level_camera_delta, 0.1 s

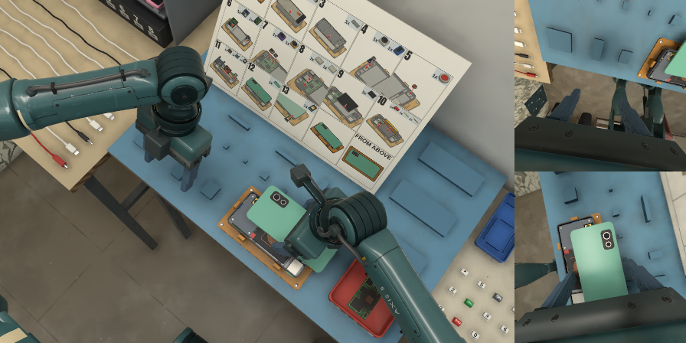R 73 821 199, -32 93 18, 62 6 78, 91. L -141 738 274, -22 94 -27, 77 0 -63, 70. Base. Camera 861, 1 94 34, 100 -1 0

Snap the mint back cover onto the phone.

R500500500500500500460 B500500500
